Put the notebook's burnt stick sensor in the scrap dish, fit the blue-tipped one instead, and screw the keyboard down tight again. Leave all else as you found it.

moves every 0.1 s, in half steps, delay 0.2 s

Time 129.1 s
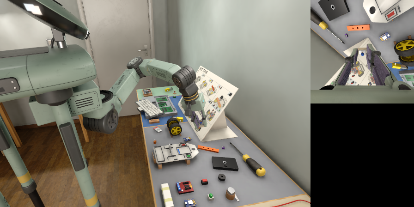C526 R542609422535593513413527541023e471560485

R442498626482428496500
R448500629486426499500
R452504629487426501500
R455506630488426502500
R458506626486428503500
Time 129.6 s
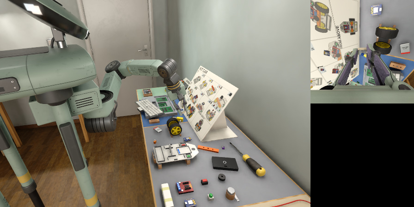C526 R526609454529594519409533475023e438566494

R456508623485428506500
R457512617484430509500
R459514612483430514500
R460516609481430515500e496504500
R460518606479432516500
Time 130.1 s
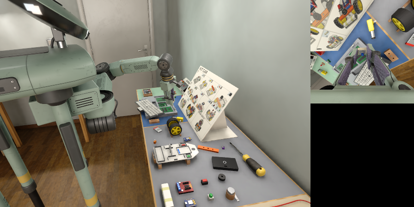C526 R515611486511598518443521420023e421567493

R463524603478434519500
R471532596481440524500
R480542589485448527500e557486503
R489546570488460523500e554492502
R493546550492470518500
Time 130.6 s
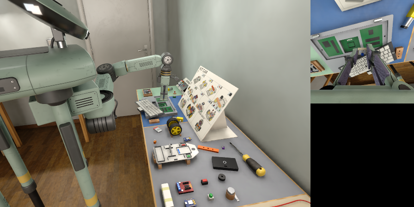C526 R505618513487599497498497400023e424569494

R497548527
R500546509499496503500
R503526501
R502510499
hold
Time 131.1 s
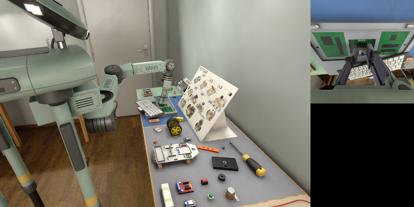C526 R503630522477597488517492402023e434572496

hold
R499504498
R499510498
R500512500
R500510500
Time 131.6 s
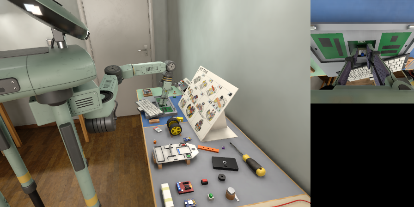C526 R504631522478597488517492402023e433572496

R500508500
R500506500
R500506500
R500508500
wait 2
R500506500
R500502500500500500510
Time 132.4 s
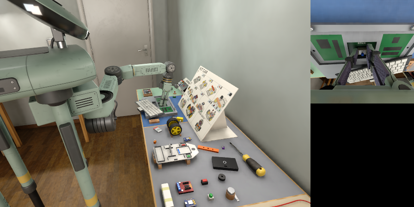C526 R504632522478597489517492402023e433573496

hold
hold
hold
hold
hold
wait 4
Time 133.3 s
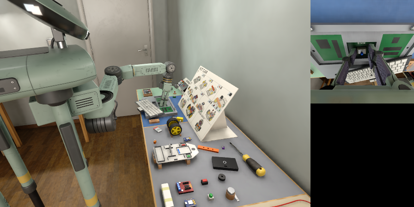C526 R504633522478597489517492402033e433573496

hold
R500468500
R497442499
R499454498e499494498
Re498524505
R500502500500500500526e500536509
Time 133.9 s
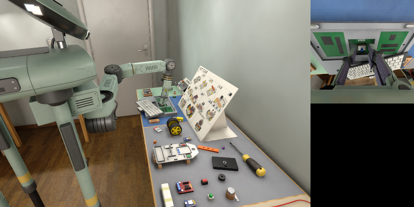C526 R503627522478597489517492402034e433570495

R489492492502498495500e477520504
R473476485507492487500e443504497
R458474478511488478500
R448484472512486473500
R442490466513486470500
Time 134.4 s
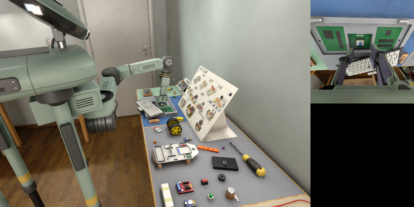C526 R501622520483598490519494402050e427575496

R441492464512486468500
R442492466512484468500
R440492467512484468500
R440492467513486470500
R442492466513486470500
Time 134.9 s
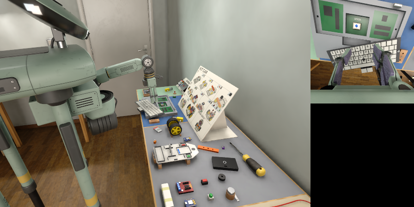C526 R486619512511599503531500405060e395579487

R444492469511486471500
R444496469511484471500
R458514478508488477500
R476536486504494486500e471574456
R491536496e490558482
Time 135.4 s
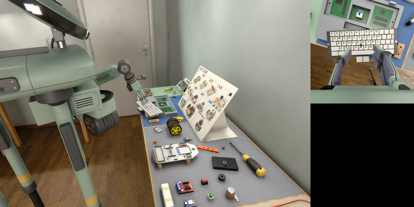C526 R470617503536591519544501410060e367593467

R497516499500500500500e501524497
hold
hold
R500516500
R500532500e505536497
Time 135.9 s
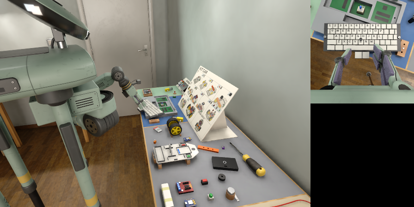C526 R467622501542588522547500412060e363604461

R500532500e505540497
R502522499
R500510500
hold
hold
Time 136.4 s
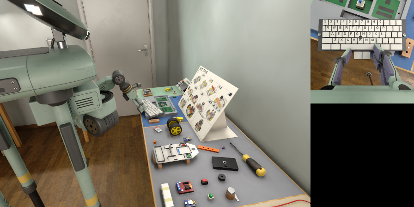C526 R467628501541588522547500412060e364610460

R500500500500502500479
hold
hold
hold
hold
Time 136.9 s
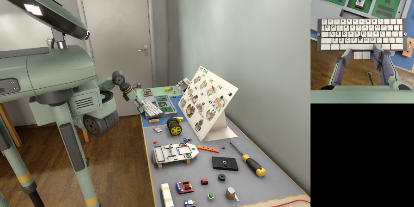C526 R467628501542588522546500411055e364610460

hold
hold
hold
hold
hold
